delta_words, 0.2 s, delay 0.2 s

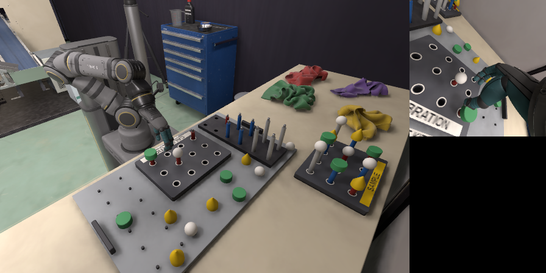R -130 397 488, 0 100 0, 62 0 -79, 45, tips 13 11 105, 20 68 106, 5 68 105. Base. Camera 514, -1 61 79, 100 1 0

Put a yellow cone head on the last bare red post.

R right 117 down 16 away 8 cw 4 open 1t500500500i500500500m500500500
